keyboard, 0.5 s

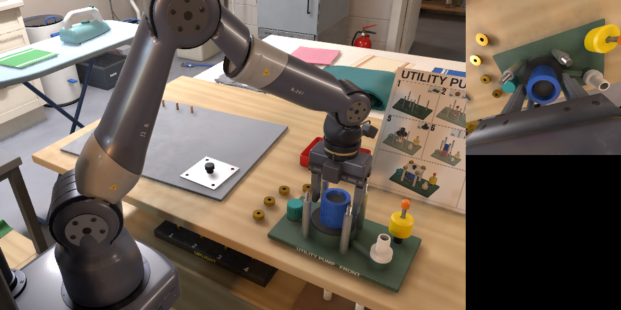R 190 555 697, 1 100 0, 82 -1 -57, 76. Base. Camera 651, -2 53 85, 100 4 0

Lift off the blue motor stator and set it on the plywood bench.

> f1 x40
